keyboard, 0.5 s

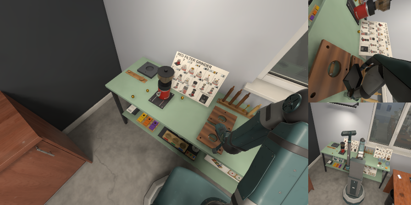R 418 742 300, 54 84 8, -17 1 99, 42, tips 15 8 124, 15 85 125, 7 45 63. Base. Head 37 54. Camera 861, 0 81 58, 100 0 0

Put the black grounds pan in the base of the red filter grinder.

> a90 f7 w81 q14 x16
